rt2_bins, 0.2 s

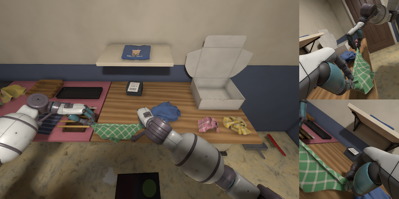R 627 38 890, 30 9 -95, 91 27 32, 0, tips 20 48 154, 31 62 155, 5 61 154. L 630 333 893, 1 -39 -92, -27 89 -38, 0, tips 23 -52 153, 30 -71 154, 6 -61 155. Base. Head 0 43. Camera 165 0 1504, 73 0 -68, 0 -100 0

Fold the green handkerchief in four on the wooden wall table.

0 144 128 113 128 121 128 255 128 128 128 128 128 128 128 128 128 144 129 113 128 128 128 255 128 128 128 128 128 128 128 128 128 128 128 128 128 128
